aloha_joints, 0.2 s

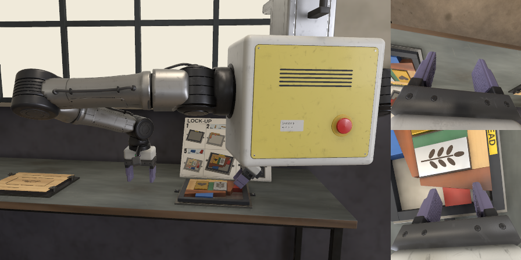R joints 70 29 -104 103 -115 34 3, 464 12 897, 13 60 -79, 98 -20 1, 56. L joints 74 90 -101 137 66 -67 39, 304 388 973, 11 -2 -99, 21 98 0, 65. Torso joints 411. Base. Camera -685 307 1288, 98 -10 -15, -10 -100 1
[1.293, 1.575, -1.759, 2.395, 1.145, -1.173, 0.688, 0.70, 1.228, 0.501, -1.818, 1.795, -2.014, 0.593, 0.053, 0.59, 0.411, 0.000, 0.000, 0.000]

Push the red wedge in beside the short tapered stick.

[1.292, 1.574, -1.760, 2.394, 1.143, -1.171, 0.690, 0.70, 1.274, 0.525, -1.797, 1.872, -2.009, 0.643, 0.100, 0.59, 0.412, 0.000, 0.000, 0.000]
